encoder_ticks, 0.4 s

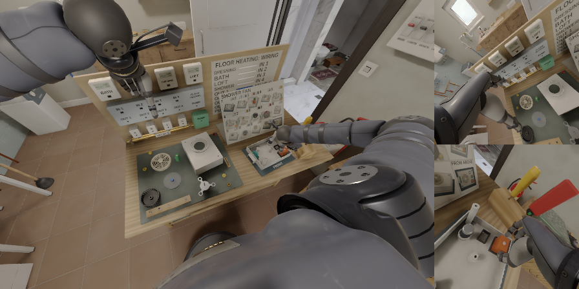R joints 30 80 -70 98 37 -73 129, 361 -579 64, 0 -1 -100, 0 -100 1, 25, tips 15 20 124, 15 75 125, 6 45 63, -10 43 56, -22 42 51. L joints 105 16 -81 102 70 -97 83, 514 -21 460, 0 0 -100, -100 0 0, 96, tips 15 12 123, 21 -106 124, 4 -106 125, -13 -107 122, -28 -104 102. Torso joints 810. Base. Head -27 53. Camera 117 -34 714, 54 -28 -79, -45 -89 0
2394,2960,1246,3167,2464,1218,3518,25,15,20,124,15,75,125,6,45,63,-10,43,56,-22,42,51,3240,2230,1132,3205,2840,944,2988,96,15,12,123,21,-106,124,4,-106,125,-13,-107,122,-28,-104,102,810,0,0,2048,1741,2646

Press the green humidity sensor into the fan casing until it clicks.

2408,2984,1261,3207,2482,1186,3508,28,15,17,124,15,76,125,6,44,72,-10,41,61,-21,40,57,3240,2231,1132,3206,2840,944,2988,96,15,12,123,21,-106,124,4,-106,125,-13,-107,122,-28,-104,102,810,0,0,2048,1741,2646
